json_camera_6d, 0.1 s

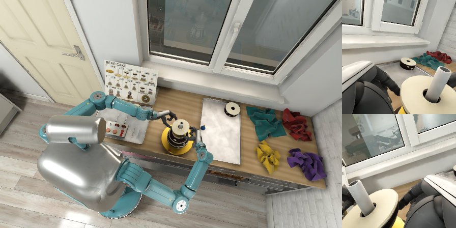R 100 117 1148, -75 -20 63, 56 -70 45, 32, tips 15 14 125, 15 80 125, 6 44 74. L 15 61 1166, 63 71 33, -56 70 -44, 32, tips 16 -15 124, 15 -79 125, 6 -44 74. Base. Camera 1263, 7 -49 -87
{"right": {"position": [0.100, 0.117, 1.148], "rotation": [-0.350, -0.687, -0.637, 0.559, -0.699, 0.447], "gripper": 0.032, "thumb": [0.015, 0.014, 0.125], "index": [0.015, 0.080, 0.125], "middle": [0.006, 0.044, 0.074]}, "left": {"position": [0.015, 0.061, 1.166], "rotation": [0.539, -0.093, -0.837, -0.562, 0.700, -0.440], "gripper": 0.032, "thumb": [0.016, -0.015, 0.124], "index": [0.015, -0.079, 0.125], "middle": [0.006, -0.044, 0.074]}, "base": [0.000, 0.000, 0.000]}

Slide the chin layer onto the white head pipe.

{"right": {"position": [0.099, 0.123, 1.159], "rotation": [-0.340, -0.686, -0.644, 0.558, -0.698, 0.449], "gripper": 0.032, "thumb": [0.016, 0.015, 0.124], "index": [0.015, 0.079, 0.126], "middle": [0.006, 0.044, 0.075]}, "left": {"position": [0.015, 0.067, 1.176], "rotation": [0.550, -0.077, -0.832, -0.562, 0.702, -0.437], "gripper": 0.032, "thumb": [0.015, -0.014, 0.124], "index": [0.016, -0.078, 0.125], "middle": [0.006, -0.044, 0.074]}, "base": [0.000, 0.000, 0.000]}
